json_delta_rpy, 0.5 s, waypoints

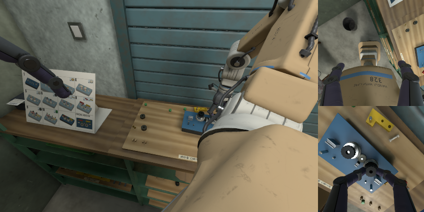R 109 -612 90, 0 0 -100, -50 -87 1, 20, tips 0 -19 146, 0 18 146. L 280 -46 437, 0 0 -100, 0 -100 0, 126, tips 0 75 146, 0 -74 147. Base. Head -54 40. Camera 68 -73 543, 44 -62 -65, -81 -58 0

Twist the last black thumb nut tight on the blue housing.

{"right": {"position": {"x": 0.4, "y": -0.2, "z": 0.1}, "rotation": {"roll": 0.3, "pitch": 0.1, "yaw": -21.9}, "grip": 0.04, "thumb": {"thumb_x": 0.0, "thumb_y": 14.5, "thumb_z": -5.6}, "index": {"index_x": 0.0, "index_y": -17.3, "index_z": -7.3}}, "left": {"position": {"x": 0.2, "y": -0.9, "z": -0.1}}, "base": {"forward": -0.1, "left": 0.0, "turn_left": 0.0}, "head": {"pan": 0.1, "tilt": 0.0}}
